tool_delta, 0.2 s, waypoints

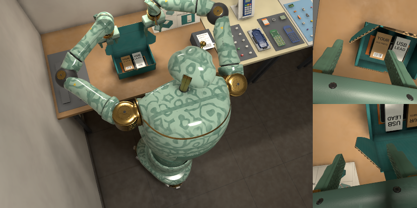R 27 1015 810, 0 100 1, -91 0 -41, 70. L -204 1013 726, -8 98 20, 93 0 38, 70. Base. Camera 2046, 4 93 36, 100 -4 0

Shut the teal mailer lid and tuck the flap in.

R502480486500500482504 L508533467499490503478 B500500500
